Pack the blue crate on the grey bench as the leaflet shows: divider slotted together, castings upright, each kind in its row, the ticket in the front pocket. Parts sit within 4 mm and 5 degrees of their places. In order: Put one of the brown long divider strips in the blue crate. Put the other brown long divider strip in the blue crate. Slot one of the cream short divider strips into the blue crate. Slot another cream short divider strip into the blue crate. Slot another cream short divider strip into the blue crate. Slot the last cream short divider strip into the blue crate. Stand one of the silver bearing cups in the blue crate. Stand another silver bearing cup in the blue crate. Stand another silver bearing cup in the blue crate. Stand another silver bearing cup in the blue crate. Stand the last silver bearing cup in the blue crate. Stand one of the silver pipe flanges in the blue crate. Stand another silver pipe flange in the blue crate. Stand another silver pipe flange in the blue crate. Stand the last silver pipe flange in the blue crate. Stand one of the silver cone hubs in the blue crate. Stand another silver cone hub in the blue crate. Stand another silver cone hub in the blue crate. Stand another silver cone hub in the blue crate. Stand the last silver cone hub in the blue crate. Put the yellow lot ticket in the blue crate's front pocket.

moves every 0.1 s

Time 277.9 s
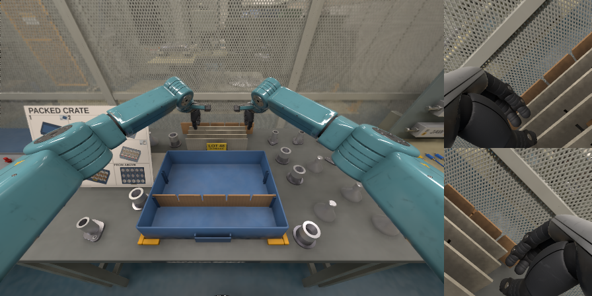C542 R532590389500600508501492600016t515532624i524562626m506562625e574551303 L474590389500600508500508400017t515469625i524437625m506438625e432550303 E500541

B543500500
B547500501
B541500501
B528500500
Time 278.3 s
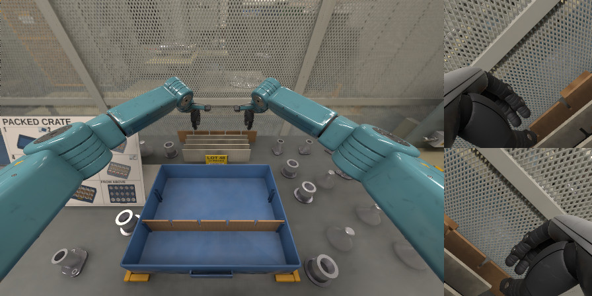C542 R532590388500600508501492600016t515532624i524562626m506562625e574551300 L474590389500600508500508400017t515469625i524437625m506438625e432550300 E500541

B511500500
hold
hold
R500509505 L500510505 B501500500
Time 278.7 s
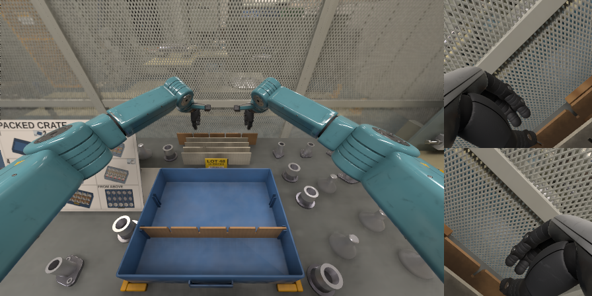C542 R532590389500600508501492600016t515532624i524562626m506562625e574551301 L474590389500600508500508400017t515469625i524437625m506438625e432550302 E500541

R500522512 L500522512
R499528511 L501528510
R499527504 L500526504501500500500
R499522500 L500522500
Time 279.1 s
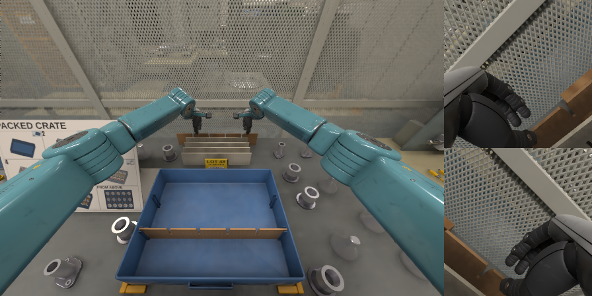C542 R532599392500600508501492600016t515532624i524562626m506562625e569555300 L474599392500600507500507400017t515469625i524437625m506438625e436554301 E500541

R500518501 L500519501
R501511501 L500511501
hold
hold
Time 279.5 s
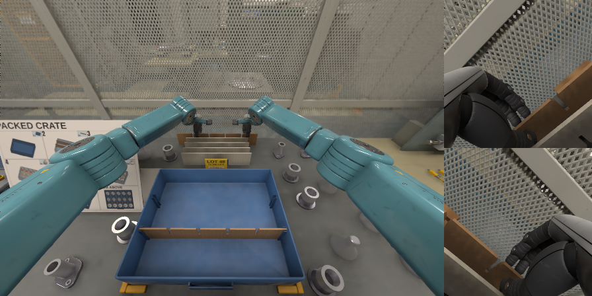C542 R532605392500600508501492600016t515532624i524562626m506562625e568557300 L474605392500600508500508400017t515469625i524437625m506438625e437557301 E500541

L500500500
Rt500502500i500496499m500498500 Lt500496500i500503500m501502500
Rt500504500i500494499m500495500 Lt500494500i500505500m501504500
Ri500494500 Lt500494500i500505500m500504500
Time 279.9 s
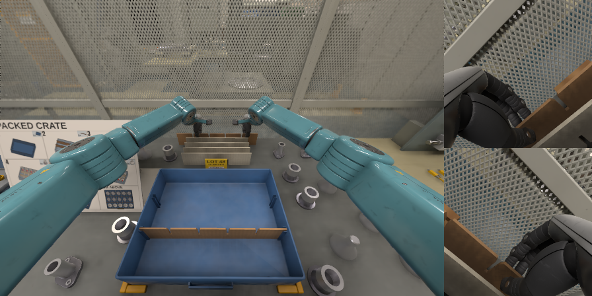C542 R532605392500600508501492600009t515534624i524558625m506559625e569557300 L474605392500600508500508400009t515465625i524441626m507441625e437557301 E500541

Rt500504500i500496500m500495500 Lt500494500i500505500m500505500
Rt500503500i500496500m500495500 Lt500495500i500505500m500505500
Rt500503500i500495500m500495500 Lt500494500i500506500m500505500
Rt500504500i500495500m500495500 Lt500497499i500503500m500501500
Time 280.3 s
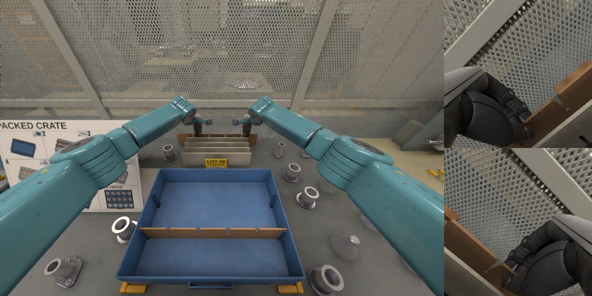C542 R532605392500600508501492600002t515537624i524554626m506554626e569557300 L474605392500600508500508400002t515461625i524445626m507445626e437557301 E500541

Rt500503499i500499499m500499499 Lt501490496i499503498m499503498
Rt501511496i499497498m500497497 Lt502483493i498506496m499506496
Rt502518493i498494497m500494496 Lt502479491i497509496m499509495
R499497500t502518493i497492496m500492496 L500497500
